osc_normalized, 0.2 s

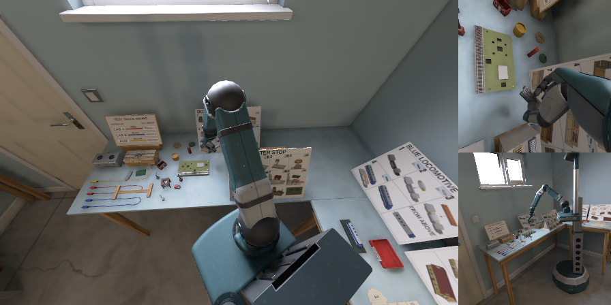R 572 -105 122, -29 -22 -93, 93 18 -33, 9, tips 18 28 106, 18 62 108, 7 44 66. Base. Camera 7 132 858, 53 -34 -78, -54 -84 0

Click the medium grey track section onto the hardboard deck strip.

[0.003, -0.002, -0.001, -0.004, 0.004, -0.002, 0.86, 0.000, 0.000, 0.000, 0.000, 0.000, 0.000, 0.000, 0.000, 0.000, 0.235, -0.003, -0.051]
